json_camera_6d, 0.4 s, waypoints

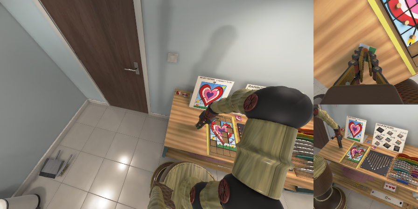R 366 177 892, -1 55 83, 68 62 -40, 9. Base. Camera 905, 0 -56 -83
{"arm": {"position": [0.366, 0.177, 0.892], "rotation": [0.735, -0.562, 0.381, 0.679, 0.617, -0.399], "gripper": 0.009}, "base": [0.000, 0.000, 0.000]}

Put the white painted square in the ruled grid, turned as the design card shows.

{"arm": {"position": [0.441, 0.252, 0.845], "rotation": [0.962, -0.224, 0.156, 0.273, 0.794, -0.542], "gripper": 0.000}, "base": [0.000, 0.000, 0.000]}
